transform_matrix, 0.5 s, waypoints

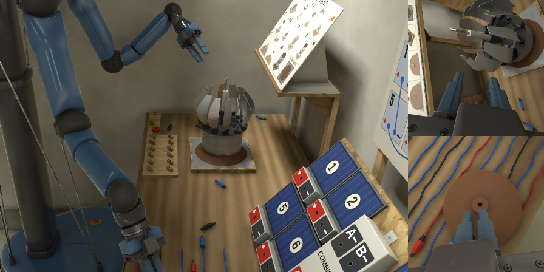R 416 -718 95, 37 -44 -82, -77 -64 0, 11. L 567 158 372, 52 -62 -59, -47 37 -80, 38. Base. Camera 451 -1423 893, 8 87 -49, 100 -6 4
right matrix: 0.524 -0.768 0.370 0.416 -0.630 -0.641 -0.439 -0.718 0.574 -0.003 -0.819 0.095; gripper: 0.011
left matrix: -0.714 -0.471 0.518 0.567 -0.692 0.366 -0.622 0.158 0.103 -0.802 -0.588 0.372; gripper: 0.038
base: 0.000 0.000 0.000

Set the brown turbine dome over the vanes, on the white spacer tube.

right matrix: 0.524 -0.768 0.369 0.417 -0.630 -0.641 -0.438 -0.719 0.573 -0.003 -0.819 0.094; gripper: 0.052
left matrix: -0.714 -0.472 0.517 0.567 -0.692 0.366 -0.622 0.158 0.104 -0.802 -0.588 0.371
